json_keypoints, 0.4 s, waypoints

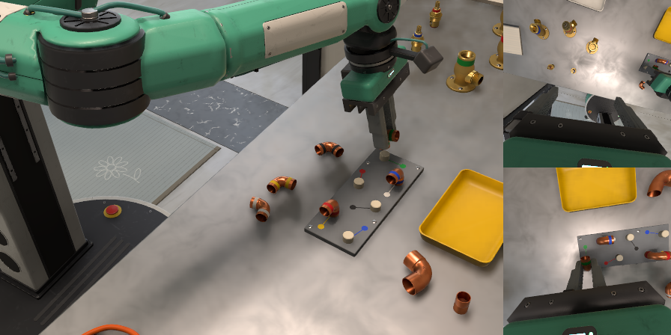R 661 126 53, 24 -1 -97, -5 -100 0, 16. L 602 374 245, 0 0 -100, 0 -100 0, 110. Camera 904 -583 688, -41 60 -69, 85 52 -5
{"right": {"points": [632.9, 127.5, 169.6, 662.3, 144.1, 53.1, 660.5, 107.9, 53.1]}, "left": {"points": [602.7, 374.0, 365.0, 602.5, 308.9, 245.1, 602.4, 438.9, 244.9]}}

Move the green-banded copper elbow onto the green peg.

{"right": {"points": [632.1, 129.7, 167.9, 662.4, 137.2, 51.6, 660.7, 117.3, 51.6]}, "left": {"points": [602.6, 374.1, 364.9, 602.5, 309.1, 245.0, 602.4, 439.1, 244.9]}}
